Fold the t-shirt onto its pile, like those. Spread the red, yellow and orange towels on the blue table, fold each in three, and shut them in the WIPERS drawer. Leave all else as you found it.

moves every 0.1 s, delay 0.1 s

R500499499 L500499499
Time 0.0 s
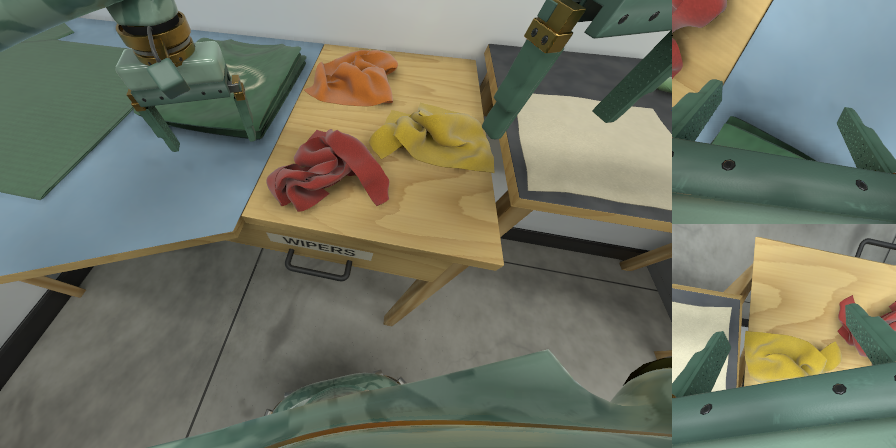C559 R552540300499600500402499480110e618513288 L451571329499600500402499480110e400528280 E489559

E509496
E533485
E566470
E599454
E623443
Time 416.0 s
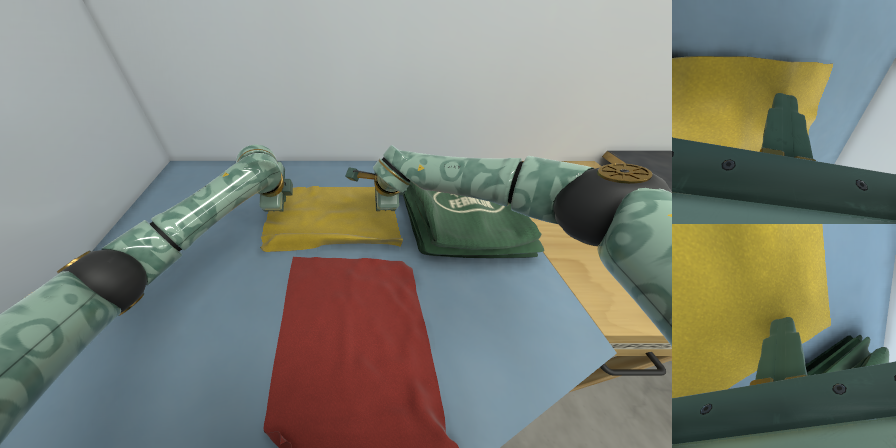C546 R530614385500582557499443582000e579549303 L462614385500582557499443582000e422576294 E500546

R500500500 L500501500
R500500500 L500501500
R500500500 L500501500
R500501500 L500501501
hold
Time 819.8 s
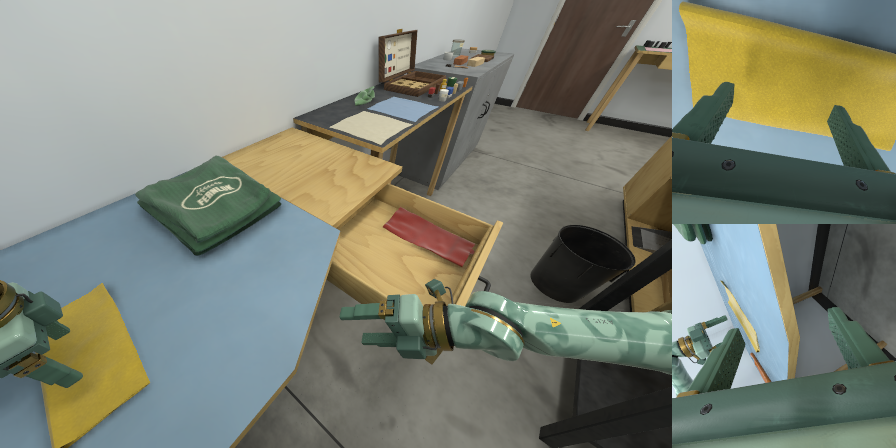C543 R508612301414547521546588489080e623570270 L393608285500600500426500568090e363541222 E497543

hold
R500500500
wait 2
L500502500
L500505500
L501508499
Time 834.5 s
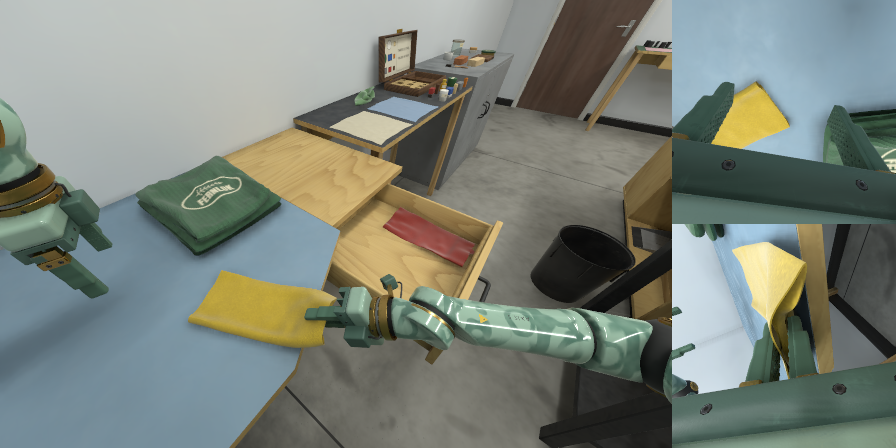C543 R488612306412543521541590490010e607584278 L411579307501600500448500585090e368542252 E497543

R496490501499500496500e495494509
R497493500e496496507
R498496500
hold
hold
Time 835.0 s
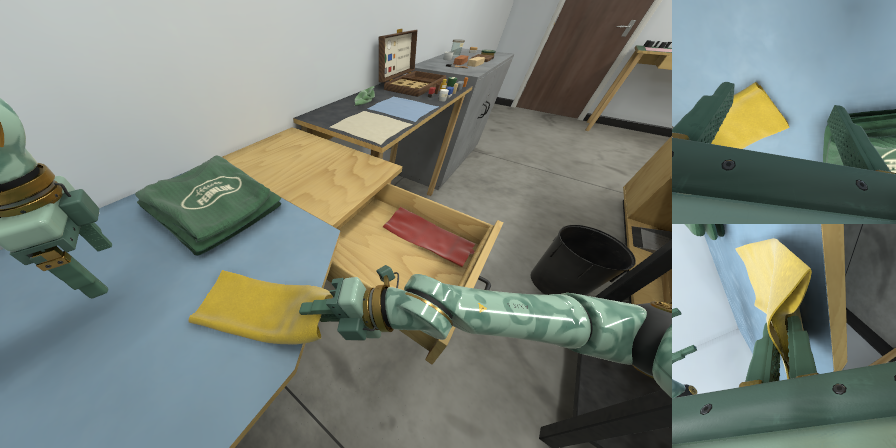C543 R486608307414547521545588489010e605582282 L411579307501600500448500585090e368542252 E497543

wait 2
R499495500499500497500
R497491501498501495500
R495486502498501492500
R493482503498500490500
R492479503497500488500
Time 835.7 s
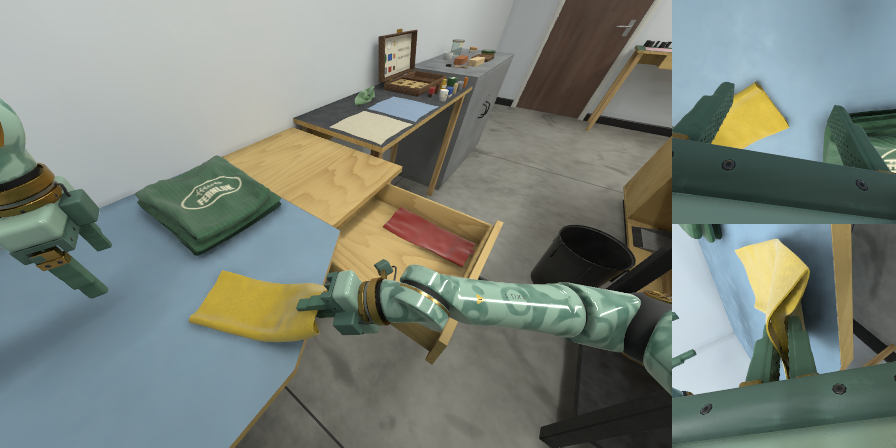C543 R485605307417553520551585487010e602579286 L411579307501600500448500585090e368542252 E497543

R491477503497500487500
R490476503497500486500e473463529
R490476503497500486500
R491477503497500486500
R491477503497500486500
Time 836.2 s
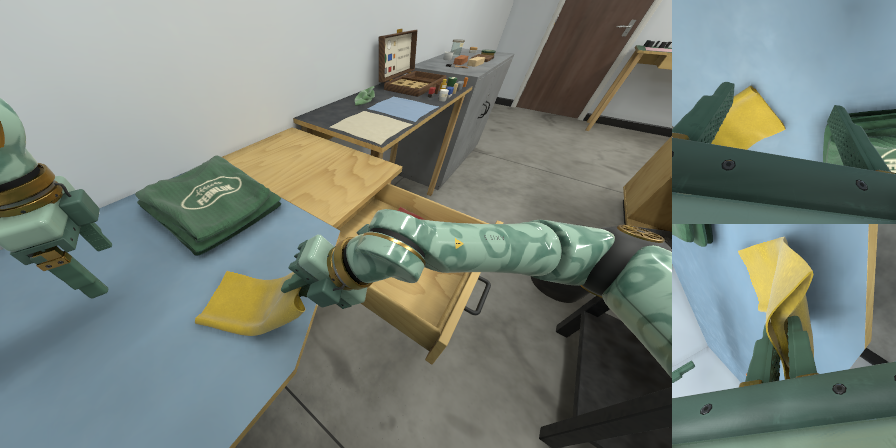C543 R480593309432572517570570483010e589562301 L411579307501600500448500585090e368542252 E497543

R490476503497500487500
R490476503497500487500
R491478502497500488500
R493481501497501489500
R494485502498501491500
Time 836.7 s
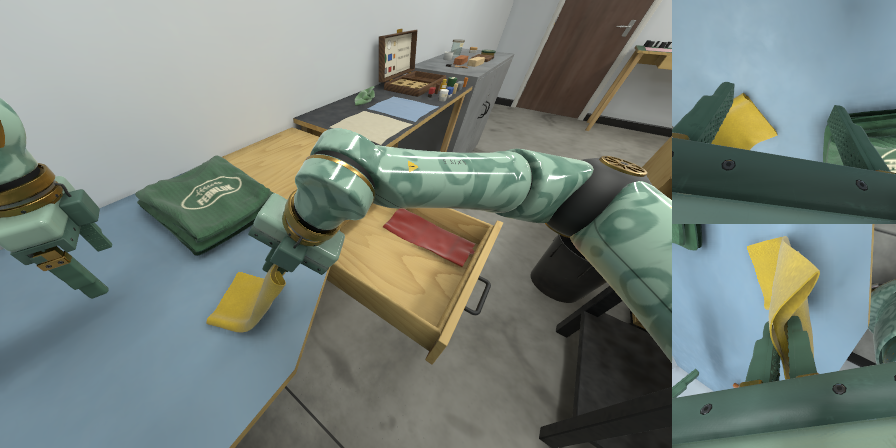C543 R474581310452587511585549480010e572543308 L411579307501600500448500585090e368542252 E497543

R496489501499500494500
R498494500
hold
R500499500500500500500
hold
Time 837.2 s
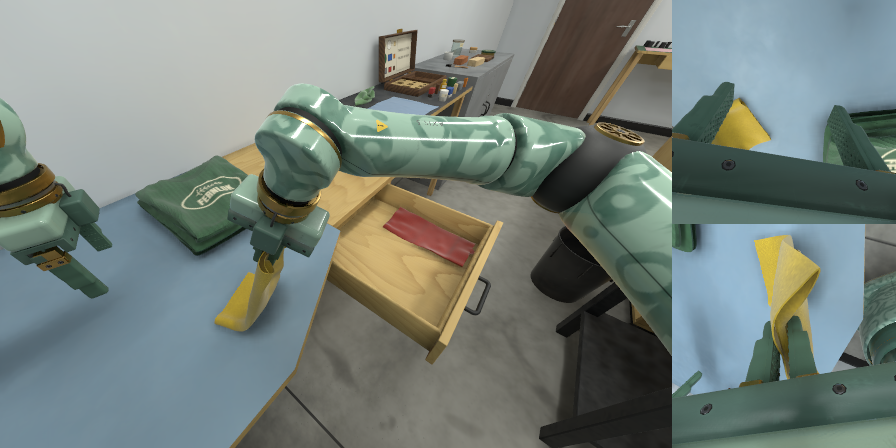C543 R472576310461591509589540479010e566536308 L411579307501600500448500585090e368542252 E497543

hold
hold
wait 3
R499495500499501498500
R498490501499501495500
R496485501499502493500
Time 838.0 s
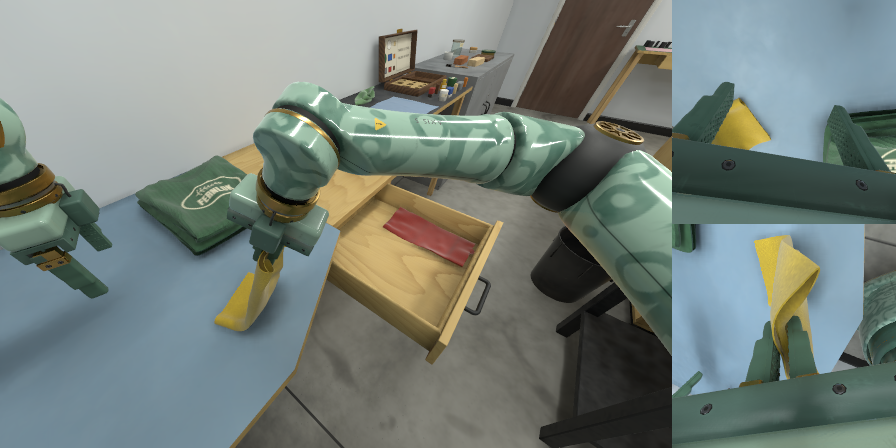C543 R472575311462592509589539478010e565535308 L411579307501600500448500585090e368542252 E497543

R495480502498502491500
R494476502497502489500
R495474502497503488500
R496473502497504488500
R498473502497505489500
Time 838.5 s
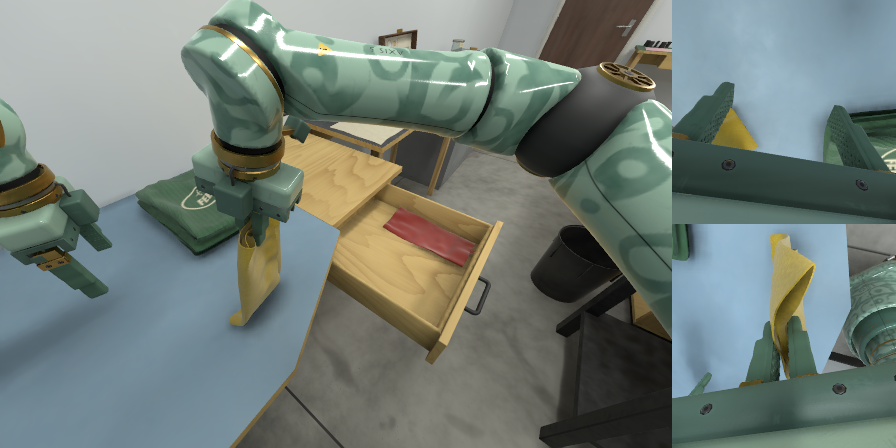C543 R470565312479598506594521473009e553522305 L411579307501600500448500585090e368542252 E497543

R499475502497506490500
R499478502497505491500
R499482501498504493500
R500487500499503495500
R501493500
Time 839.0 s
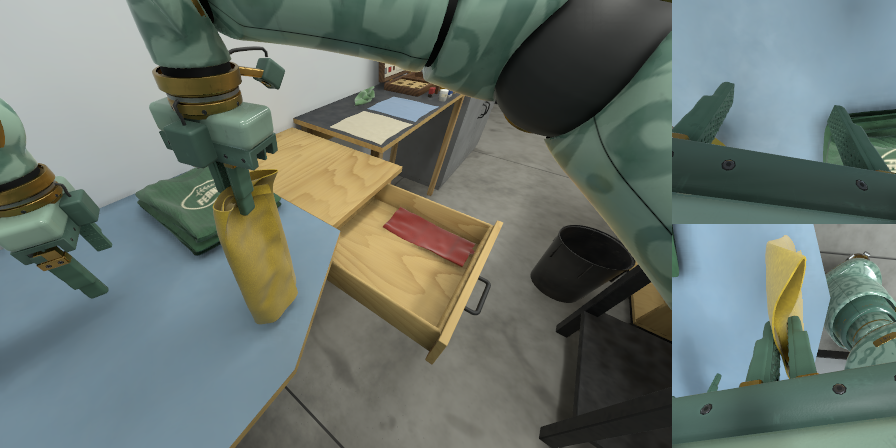C543 R469553313497600501593503464009e540509298 L411579307501600500448500585090e368542252 E497543

hold
R500500500500500500500
hold
R500499499
hold
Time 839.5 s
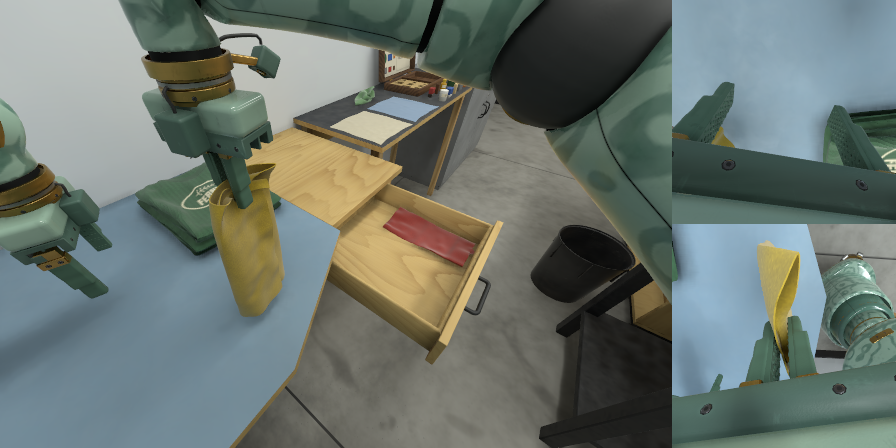C543 R469551313500600500593500463009e539508297 L411579307501600500448500585090e368542252 E497543

hold
hold
hold
hold
hold
